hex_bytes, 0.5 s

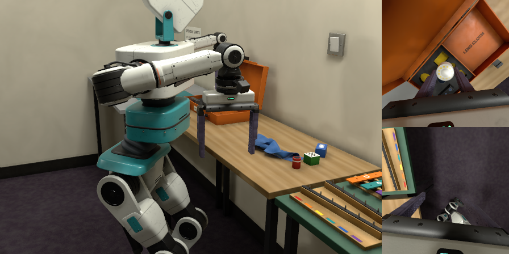R 96 387 1010, 0 100 0, -98 0 -19, 128. L 150 443 2146, 0 100 -1, -28 -1 -96, 55. Base. Camera 576, 0 30 95, 100 1 0

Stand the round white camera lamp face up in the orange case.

80080080080080080000053537488080080390C9DD800800800
